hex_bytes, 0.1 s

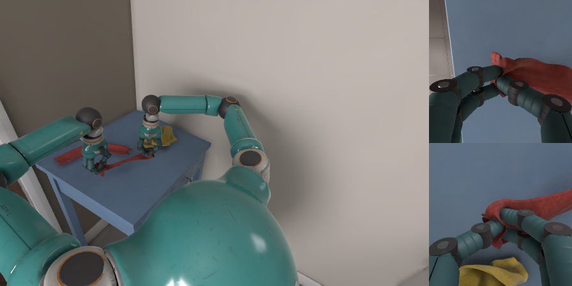R -177 650 723, -5 100 -1, -98 -5 -20, 0, tips 0 -5 142, 12 6 144, -12 7 144. L -335 647 604, -5 99 9, 48 -6 87, 0, tips 0 4 142, 12 -7 145, -12 -7 145. Base. Camera 1530, 10 60 79, 99 -16 0

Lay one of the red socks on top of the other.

76D8B87ED7C17FC83DFFF80080F8058007F180080080080091E8048017C185F840FFF800800800800800800800800800800800800
